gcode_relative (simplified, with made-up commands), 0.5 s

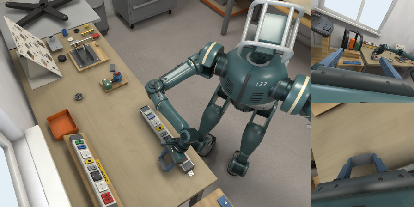R 557 -159 800, 44 -31 -84, -57 -82 0, 58. L 352 438 1036, 71 -70 -7, -69 -71 15, 110. Base. Camera 993 107 1893, -51 -36 -78, -56 83 -2

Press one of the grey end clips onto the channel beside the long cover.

T1 G91 G1 X-8.0 Y19.8 Z21.4 A0.0 B-0.5 C20.6 S51.4
